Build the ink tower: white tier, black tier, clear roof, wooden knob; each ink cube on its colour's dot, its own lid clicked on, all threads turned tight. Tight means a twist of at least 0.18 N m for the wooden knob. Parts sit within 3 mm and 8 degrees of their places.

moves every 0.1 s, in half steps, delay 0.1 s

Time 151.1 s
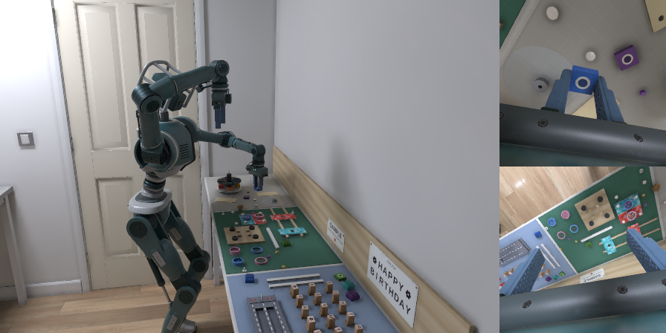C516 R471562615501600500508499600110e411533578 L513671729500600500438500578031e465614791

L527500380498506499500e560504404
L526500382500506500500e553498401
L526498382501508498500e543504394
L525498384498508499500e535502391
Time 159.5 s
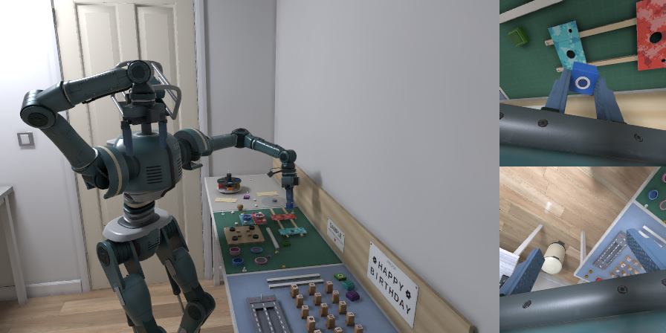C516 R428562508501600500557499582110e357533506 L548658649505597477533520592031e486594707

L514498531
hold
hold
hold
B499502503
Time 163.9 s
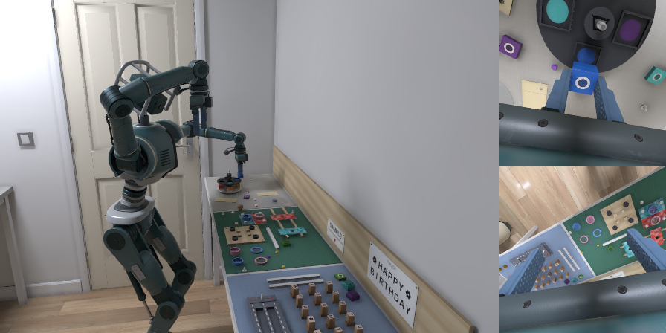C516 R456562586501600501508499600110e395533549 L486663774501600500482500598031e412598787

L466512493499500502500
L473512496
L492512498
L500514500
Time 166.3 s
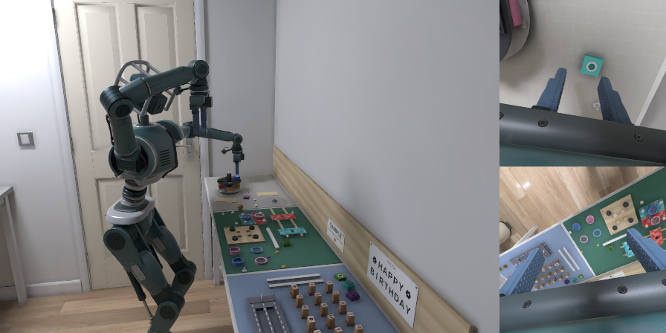C516 R456562586501600501508499600110e395533549 L481672812500600499498501600043e412599787

hold
hold
hold
L500522500500502500500
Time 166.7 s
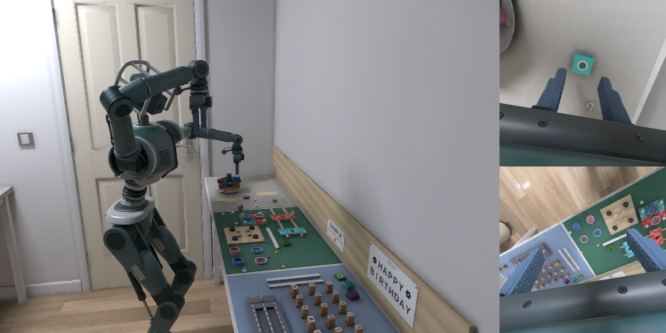C516 R455562586501600501508499600110e395533549 L481673815500600500498500600043e413600786

L500542500
L501552498
L501552498
L501544498
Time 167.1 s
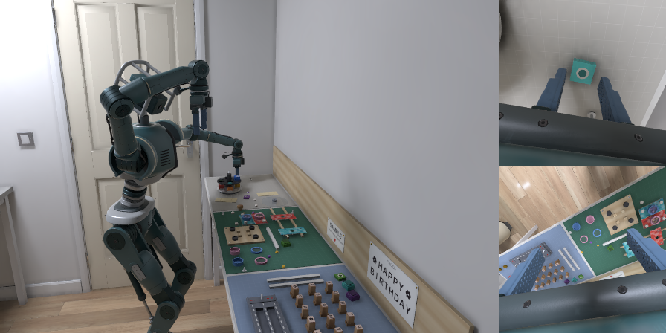C516 R456562586501600501508499600110e395533549 L481682815500600500499500600043e415603786

L500528500
L500514500
hold
hold
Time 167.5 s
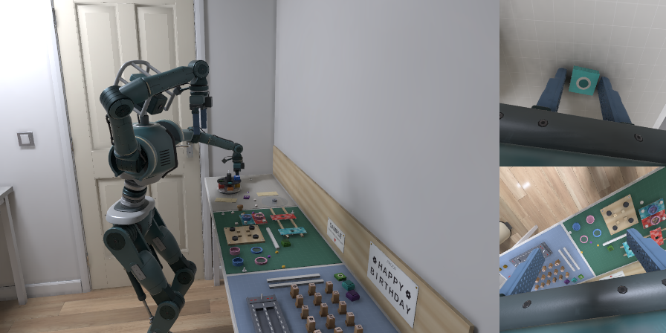C516 R455562586501600501508499600110e395533549 L481687814500600500499500600043e417606785

hold
hold
hold
L500498500
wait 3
L500500500500500500460
L500500500500500500460
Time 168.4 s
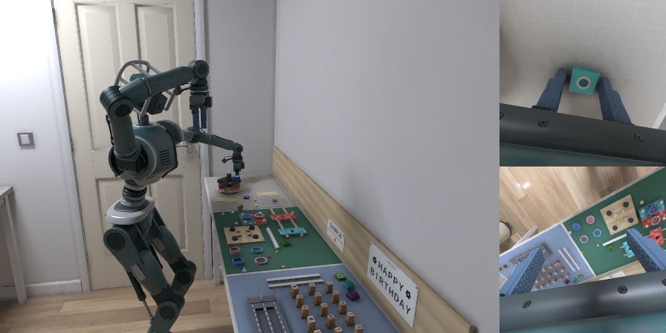C516 R455562586501600501508499600110e395533549 L481687814500600500499500600043e417605785

L500500500500500500460
hold
hold
hold
L500486500500498500500
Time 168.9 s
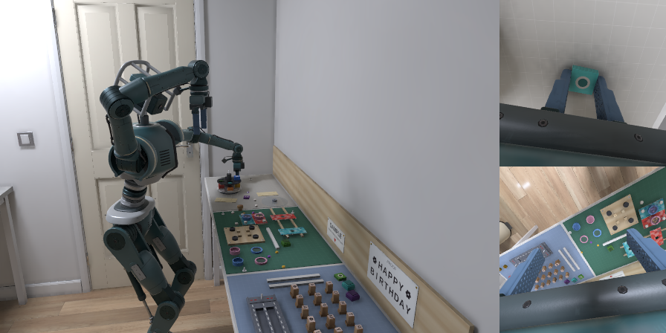C516 R455562586501600501508499600110e395533549 L481687814500600500499500600031e417605785

L502458496500494500500
L511438476500486500500
L523434442500476500500
L534448412500470500500
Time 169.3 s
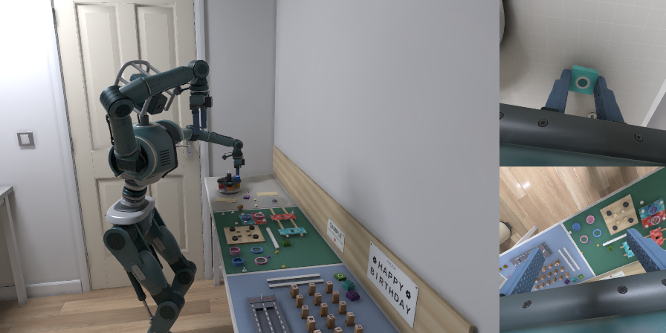C516 R455562586501600500508499600110e395533549 L483677811500600500491500600031e414601786

L540470395500468500500
L544490386497466501500e526506492
L546496382498466499500
L546498382498466499500
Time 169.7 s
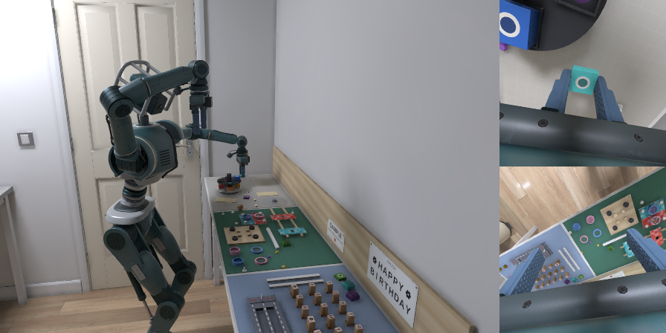C516 R455562586501600500508499600110e395533549 L491671788500600500467500595031e419602785

L543500383498466499500
L545498384500466500500
L546498382500466500500
L544498382498466499500
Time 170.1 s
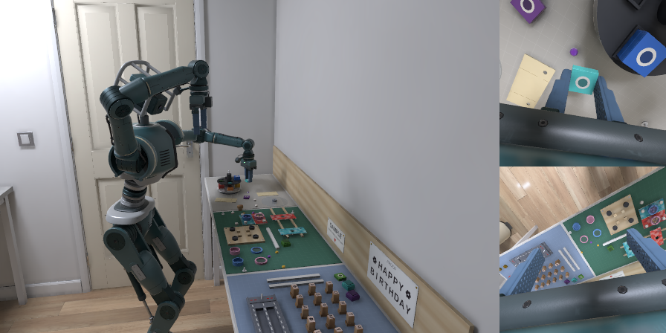C516 R455562586501600500508499600110e395533549 L500671766500600500448500585031e427606781

L543498383498466499500
L544498386498468499500e568518448
L543498388500468500500e566514443
L537498402500472500500e557514445
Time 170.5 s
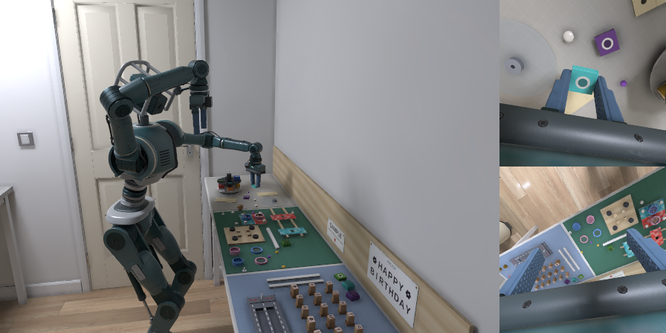C516 R455562586501600500508499600110e395533549 L510670740500600500428500570031e441611771

L528500425498480499500e543510454
L517500455498488499500
L507498481
hold
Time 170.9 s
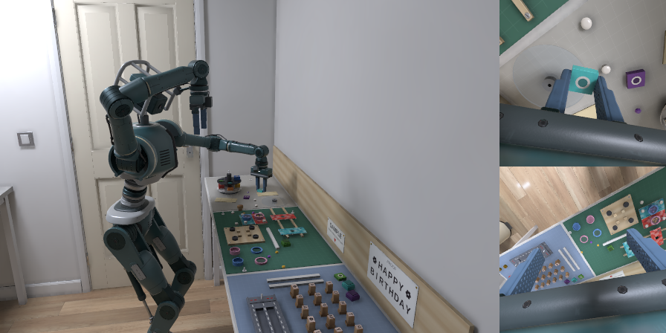C516 R456562586501600501508499600110e395533549 L516670723500600500418500557031e451613761

hold
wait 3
L499502502
hold
hold
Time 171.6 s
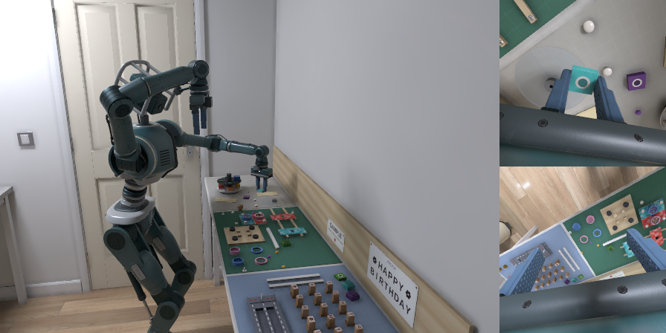C516 R455562586501600501508499600110e395533549 L516670723500600499418500557031e451614761

hold
B501499499
B502497498
L500500500502500501500 B505494495
B507490493
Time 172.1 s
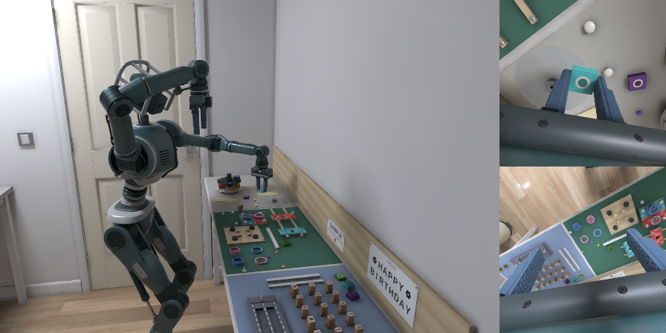C516 R456562585501600500508499600110e395533548 L517670722500600499418501557031e451614760

B510487490
L501500498 B512484488
B514481486
B516478484
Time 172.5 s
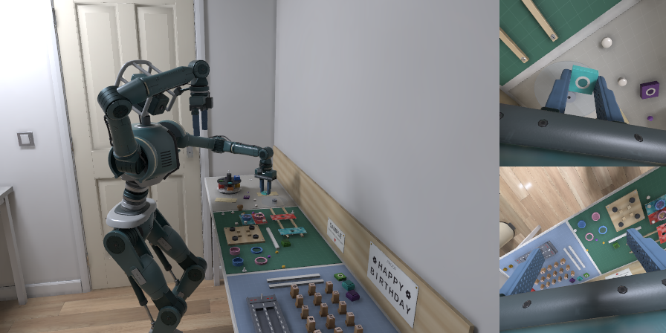C516 R457562576501600500512500599110e395533540 L523670711500600500420500560031e461614749

B519475482
B521472480
B522470478
B523468477
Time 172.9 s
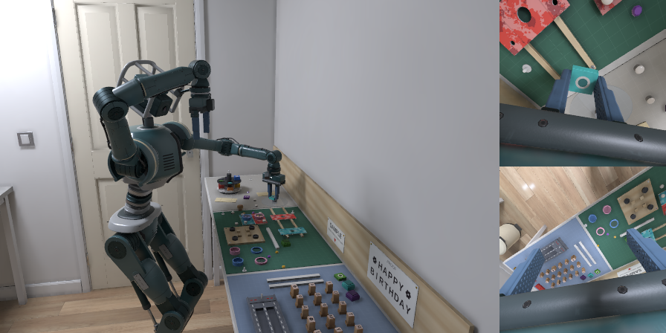C516 R460562562501600500517499599110e396533530 L532670693500600500423500564031e470614736

B524467475
B525465474
B527463473
B528462472
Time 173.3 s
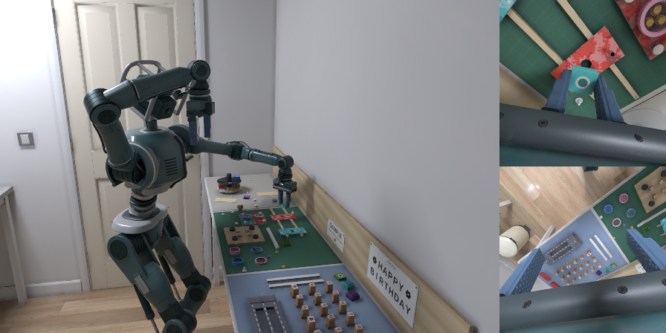C516 R462562540501600500524499597110e396533513 L544670666500600500428500569031e485614714

B528461472
B528461471
B529460471
B529460471
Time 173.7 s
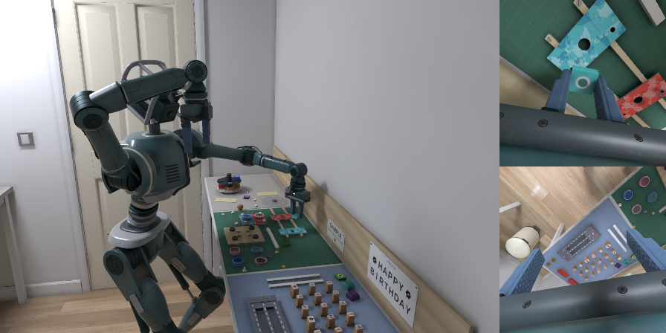C516 R462562515501600500532499595110e394533494 L554670634500600500434500575031e500614686

B528460471
B528461471
B528462472
B527463473
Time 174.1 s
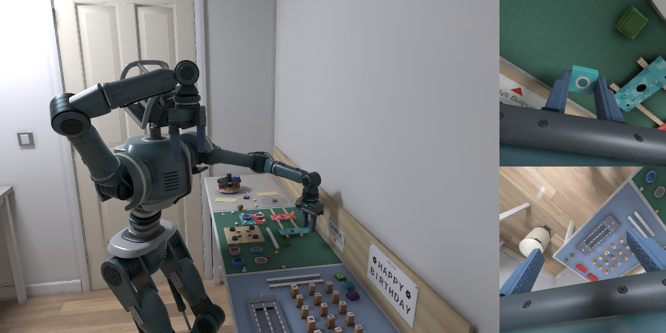C516 R459562487501600500542499591110e389533470 L563670595500600500442500582031e516614649

B526465474
B524466475
B523468477
B522470478
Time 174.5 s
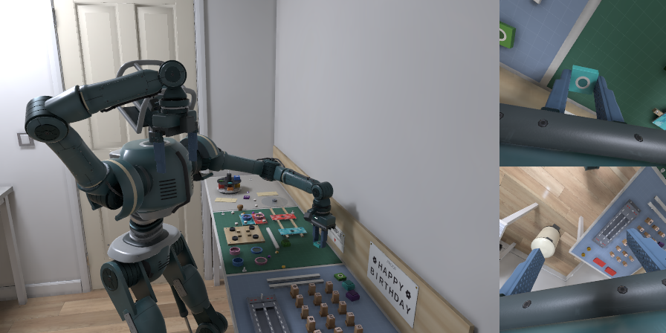C516 R456562464501600500549499587110e384533454 L568670564500600500449500586031e525614623

B520473480
B518475482
B516478484
B514481485
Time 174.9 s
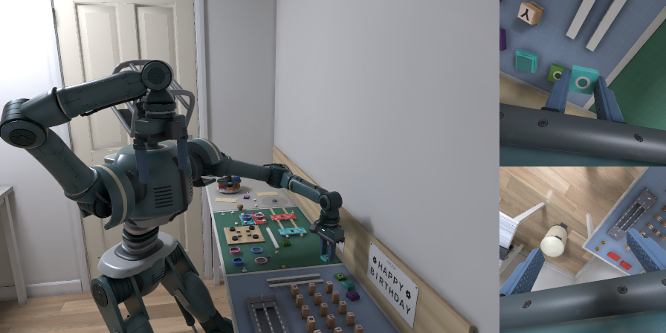C516 R452562449501600500553499585110e381533444 L569670543500600500453500588031e529614607

B512484488
B510487490
B508490493
B505494495
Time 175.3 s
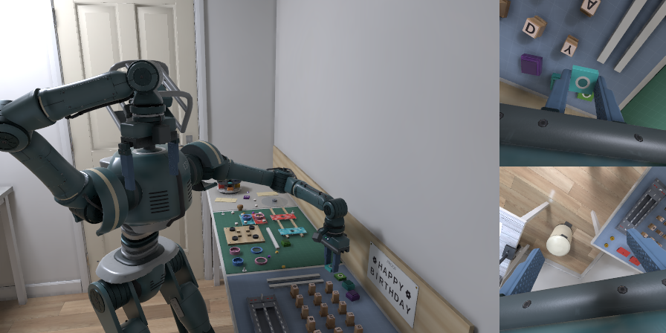C516 R449562439501600500556499583110e378533437 L570670528500600500457500590031e532614593

B503497498
hold
hold
hold
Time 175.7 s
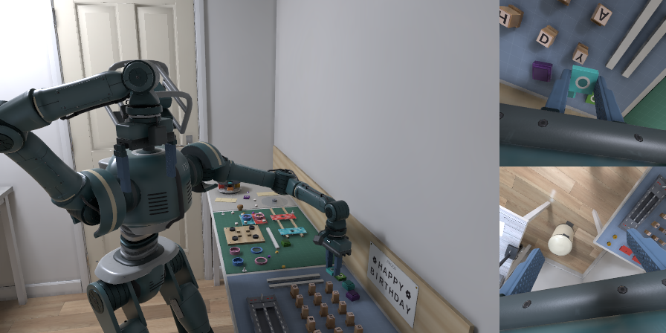C516 R448562436501600500557499582110e377533435 L570670525500600500458500591031e532614590

L504500500
L532500508
L560500513
L568500514
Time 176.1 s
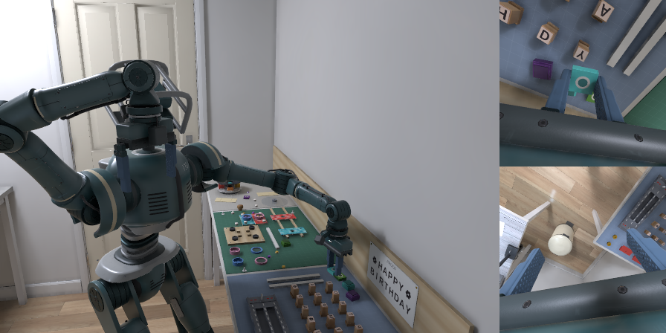C516 R448562436501600500557499582110e377533435 L573670525500600500458500591031e533613589

L562500513
L538500509
hold
hold
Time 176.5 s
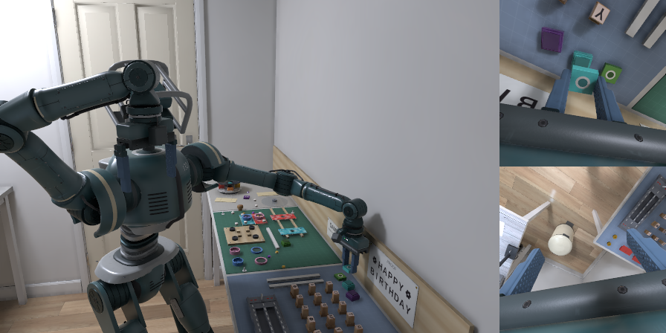C516 R448562436501600500557499582110e377533435 L585670528499600500458500591031e534612583

hold
L499522497
L499542497
L499548497
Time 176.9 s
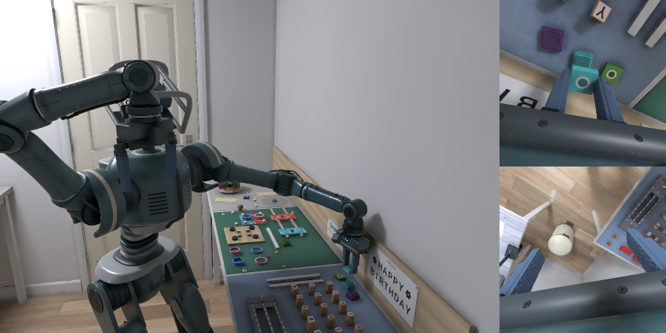C516 R448562436501600500557499582110e377533435 L585671528500600500458500591031e534613583

L501542498498502499500
L498530499
L500518500
L500516500
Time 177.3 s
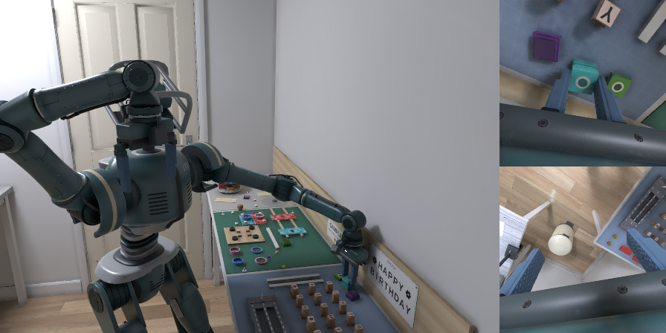C516 R448562436501600500557499582110e377533435 L585681527500600499458501591031e533617581

L500518500
L500512500
hold
L500510500502500501500
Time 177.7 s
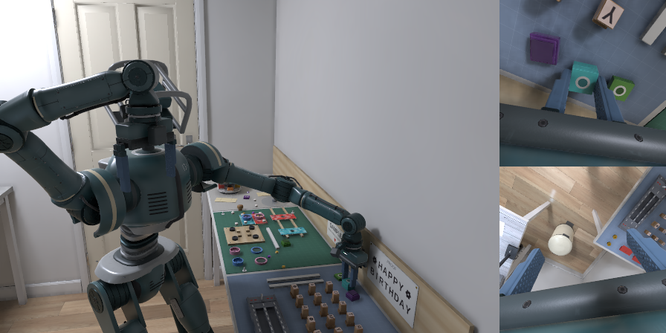C516 R448562436501600500557499582110e377533435 L585682527500600499458501591031e532618581

hold
hold
L499518502
L499526502
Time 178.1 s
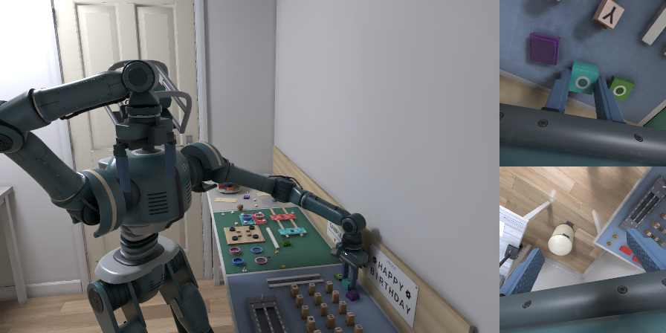C516 R448562436501600500557499582110e377533435 L585682527500600500458500591031e532618580

L499532502
L499534502
hold
L499526502500500500500
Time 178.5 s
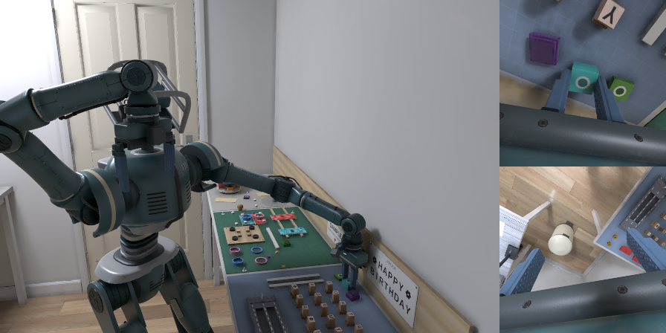C516 R447562436501600500557499582110e377533435 L585683527500600500458500591031e532618580

L499490502499496502500
L495450506497492501500e505474531
L484412530490482502500
L466408564488474503500
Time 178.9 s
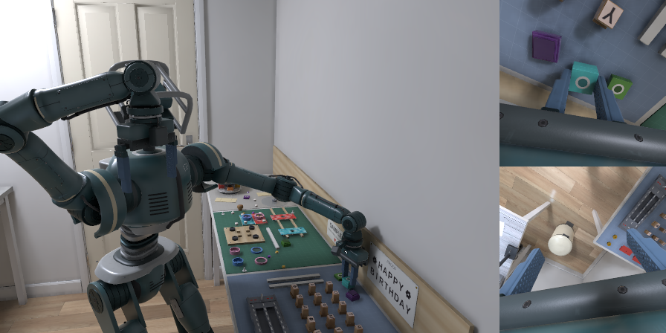C516 R449562436501600500557499582110e377533435 L585679528500600499456501590031e533616583

L455436592487470505500
L452464608487470505500
L454478618488470503500
L460480620486470502500
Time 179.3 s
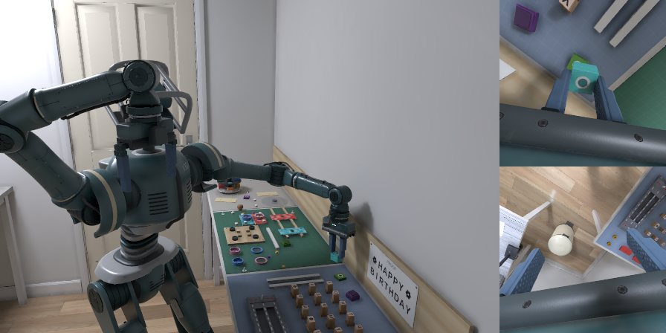C516 R449562436501600500557499582110e377533435 L575664549499599488436509576031e523608616

L468480622486470502500
L477480617487472500500
L485484594491478500500
L489490567496486500500
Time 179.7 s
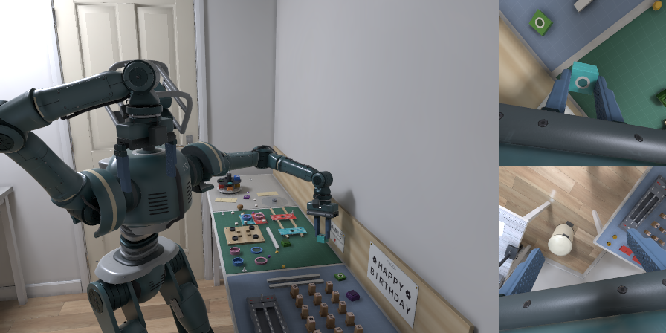C516 R448562436501600500557499582110e377533435 L568660574503597478421516559031e508594635

L495496535497492501500
hold
hold
hold
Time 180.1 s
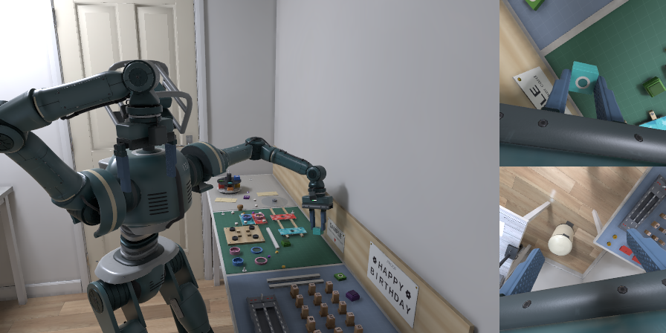C516 R448562436501600500557499582110e377533435 L567659581503597476418517555031e505592637

hold
hold
B499503505
B496507514
B493512525
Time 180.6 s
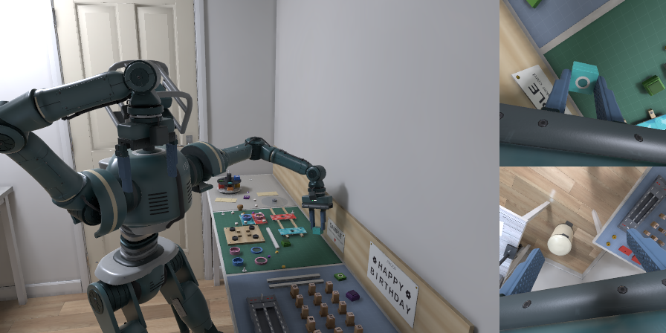C516 R450562438501600500556499583110e379533436 L566659584504597476417516553031e504592641

B490517534
B488521543
B486525550
L499500502 B483528557
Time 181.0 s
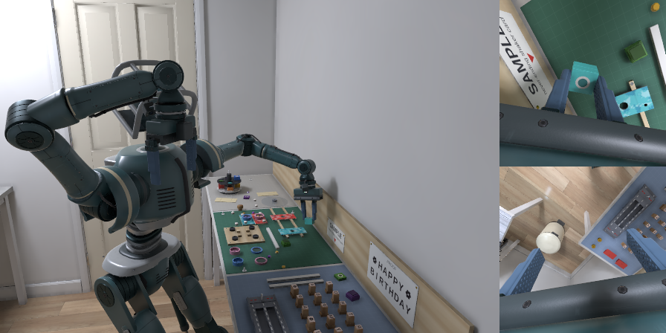C516 R461562451501600500547499588110e388533440 L561659608507597477412517544031e495592654

B481531563
B480533568
B479534571
B478535573
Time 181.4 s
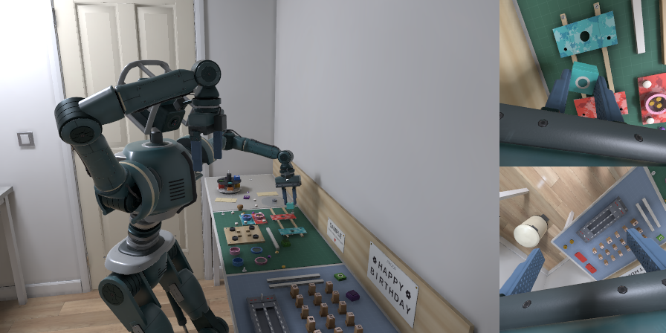C516 R477562477501600500528499596110e407533452 L544659652511597478405517526031e471592683

B478535573
B479534572
L500500500 B480533569
B481532566
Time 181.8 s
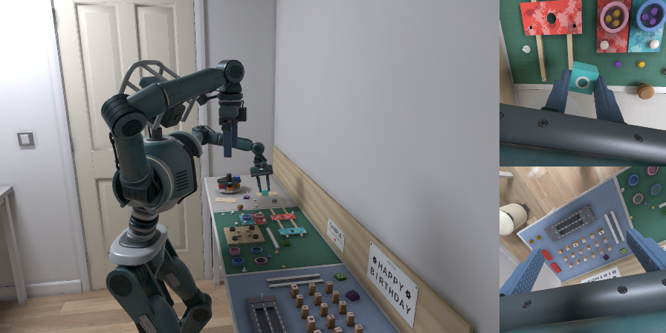C516 R488562510501600500507500600110e426533470 L516659695516597481402517504031e438592709

B482529560
B484526554
B487522546
B490519538
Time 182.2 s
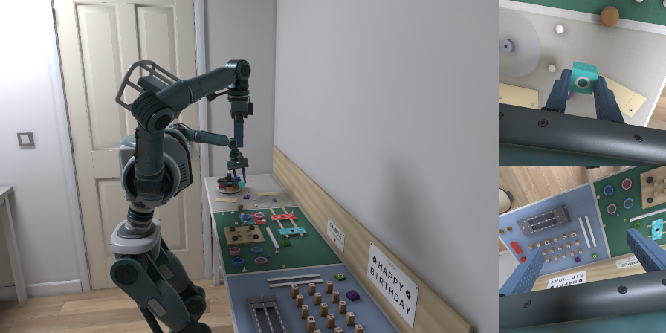C516 R492562540501600500487500599110e441533491 L483659727519597484403517485031e399592727

B492514529
B495509519
B498504509
hold
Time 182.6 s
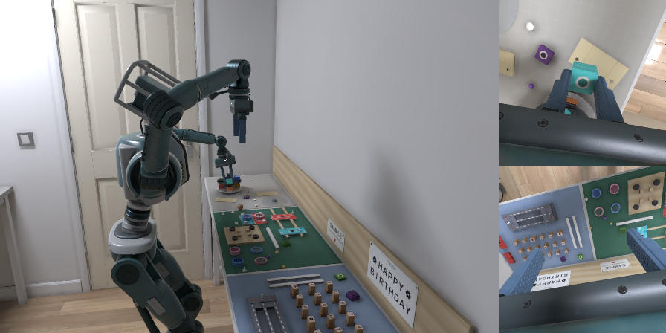C516 R492562550501600501481500598110e444533498 L471659736520597486404517479031e388592731

hold
hold
hold
hold
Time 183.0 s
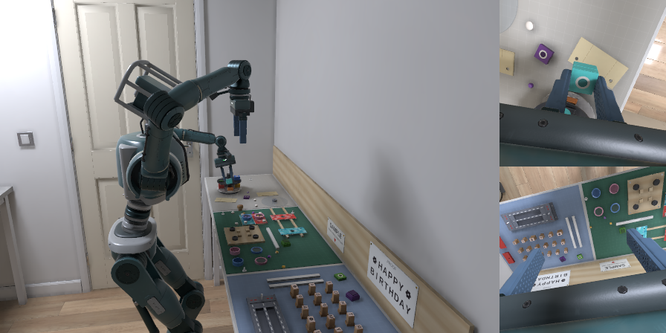C516 R492562550501600501481499598110e444533498 L472659736520597486404517479031e388592731

hold
L501500527504500506500
L500500557509500513500
L502502587515502520500
L501502602518502524500
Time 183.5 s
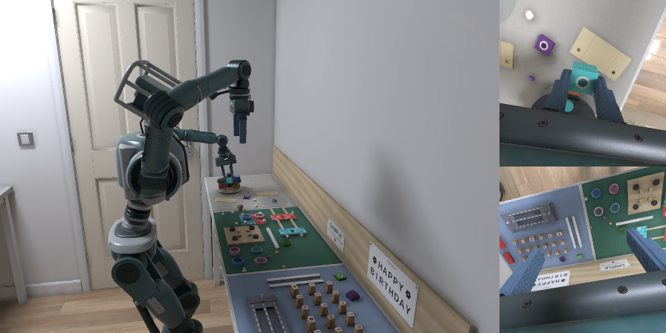C516 R492562550501600501481499598110e444533498 L472659742515598489403513480031e391594731

L502502587515502520500
L502500563511500514500
L500500533507500508500
L499500511
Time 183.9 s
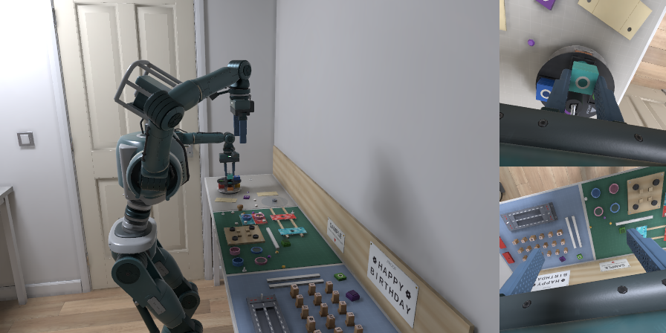C516 R492562550501600501481499598110e444533498 L472659760501600498402501482031e402601732

hold
hold
L501520494501502498500
L502536490
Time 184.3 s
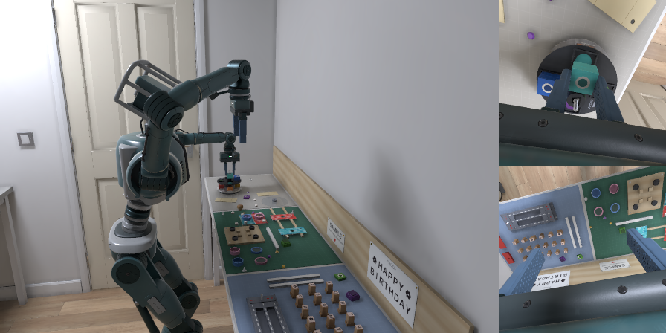C516 R492562550501600501481499598110e444533498 L472660761500600500402500482031e403602732

L502532492500502500500
L502518496
L500514500
L500512500
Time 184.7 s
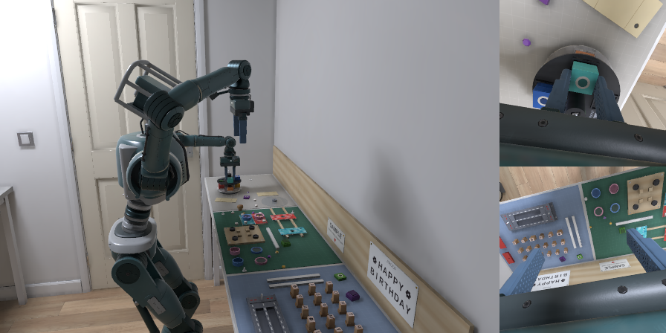C516 R492562550501600501481499598110e444533498 L472665760500600500401500483031e403603731

L500508500
hold
hold
L500502500500500500512
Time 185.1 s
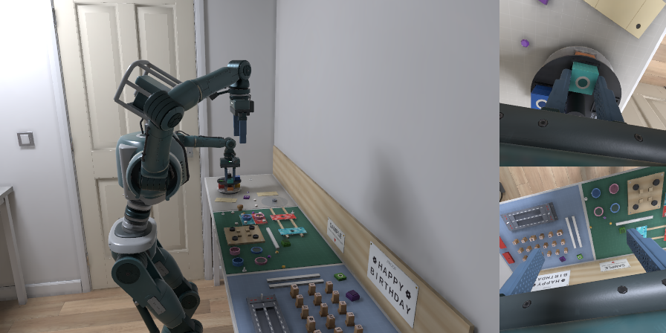C516 R492562550501600501481499598110e444533498 L472667760500600500401500483031e403603731

hold
hold
hold
L500490500
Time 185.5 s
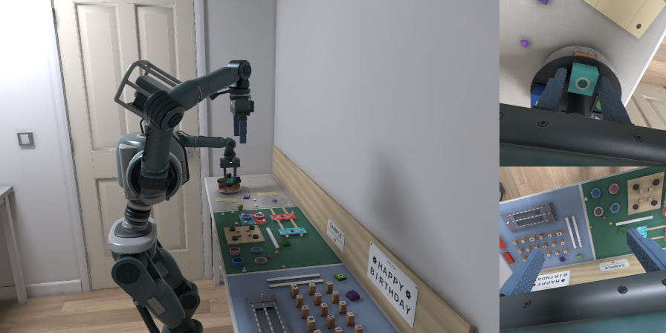C516 R492562550501600501481499598110e444533498 L472667760500600500401500483043e403603731

L501474498
L513468491500504500500
L533478476500512500500
L556492455500520500500
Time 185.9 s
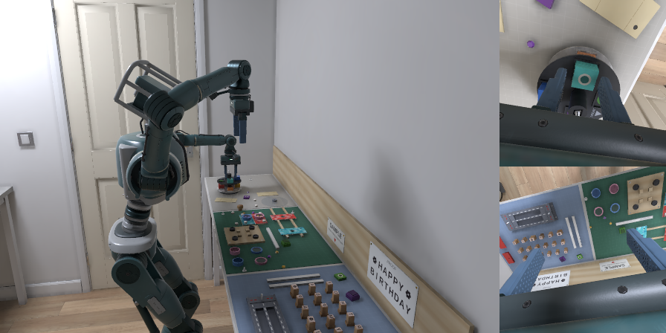C516 R492562550501600501481499598110e444533498 L476662757500600500401500487043e405603731

L576500441500524500500
L582516437499526502500
L576536441500528500500e570526482
L555548457500524500500
